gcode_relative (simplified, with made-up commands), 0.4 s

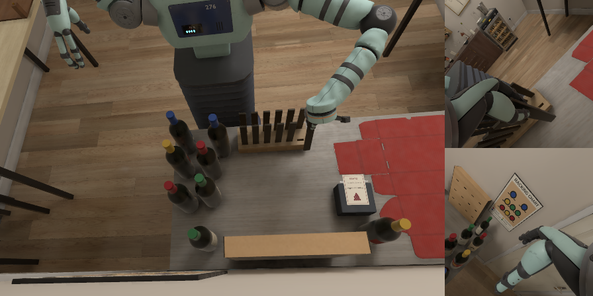R 329 -236 687, 0 0 -100, 100 0 0, 81, tips 13 -10 103, 18 89 104, 3 90 105. L 347 342 244, 24 0 -97, 97 0 24, 5, tips 13 -28 105, 18 -46 106, 3 -45 106. Base. Camera 797 129 1140, -39 -10 -91, 2 99 -12

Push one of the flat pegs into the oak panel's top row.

T1 G91 G1 X0.1 Y0.4 Z-0.1
T2 G91 G1 X27.0 Y4.9 Z14.8 A-0.2 B-15.4 C0.0 S0.0
